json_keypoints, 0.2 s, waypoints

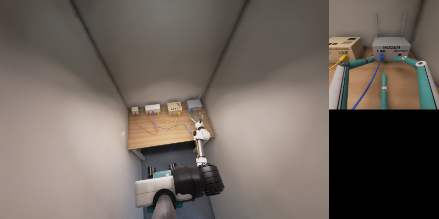R 613 -414 49, 93 0 -38, -19 -87 -46, 59, tips 0 -38 199, 33 19 199, -28 16 199. Base. Camera 39 -16 1225, 50 -7 -86, -14 -99 0
{"arm": {"points": [501.9, -413.9, 94.8, 620.5, -379.7, 67.6, 605.5, -448.2, 30.9], "thumb": [0.0, -37.6, 199.3], "index": [32.7, 18.8, 199.5], "middle": [-28.5, 15.9, 198.6]}, "base": [0.0, 0.0, 0.000]}

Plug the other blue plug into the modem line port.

{"arm": {"points": [460.9, -405.7, 180.8, 575.1, -361.9, 145.4, 561.3, -437.3, 109.2], "thumb": [0.0, -37.3, 200.1], "index": [32.9, 18.9, 199.4], "middle": [-34.0, 19.9, 199.3]}}
